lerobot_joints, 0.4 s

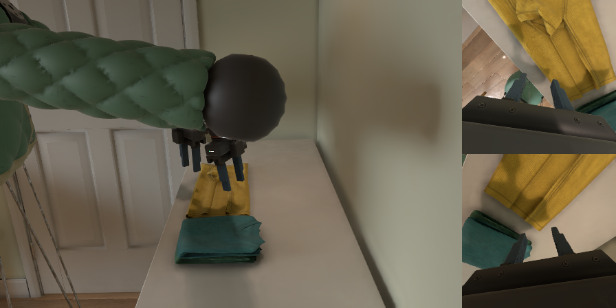R joints 81 21 -104 111 67 -79 -41, 637 78 856, 14 -2 -99, 70 71 8, 50. L joints 39 57 -59 130 61 -96 94, 538 242 851, 0 0 -100, 49 -87 0, 50. Torso joints 724. Base. Camera 493 -974 1314, 13 93 -34, 99 -15 -5
{"right_j1.pos": 81.3, "right_j2.pos": 21.4, "right_j3.pos": -103.8, "right_j4.pos": 110.8, "right_j5.pos": 67.4, "right_j6.pos": -78.8, "right_j7.pos": -41.0, "right_grip.pos": 45, "left_j1.pos": 38.7, "left_j2.pos": 56.6, "left_j3.pos": -58.9, "left_j4.pos": 130.5, "left_j5.pos": 60.8, "left_j6.pos": -95.6, "left_j7.pos": 94.1, "left_grip.pos": 45, "t1.pos": 723.9, "forward.pos": 0.0, "left.pos": 0.0, "turn_left.pos": 0.0}

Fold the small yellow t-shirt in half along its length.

{"right_j1.pos": 81.4, "right_j2.pos": 21.3, "right_j3.pos": -104.5, "right_j4.pos": 108.0, "right_j5.pos": 70.7, "right_j6.pos": -76.2, "right_j7.pos": -56.9, "right_grip.pos": 45, "left_j1.pos": 40.9, "left_j2.pos": 49.8, "left_j3.pos": -63.2, "left_j4.pos": 130.0, "left_j5.pos": 58.3, "left_j6.pos": -98.3, "left_j7.pos": 84.6, "left_grip.pos": 45, "t1.pos": 723.9, "forward.pos": 0.0, "left.pos": 0.0, "turn_left.pos": 0.0}
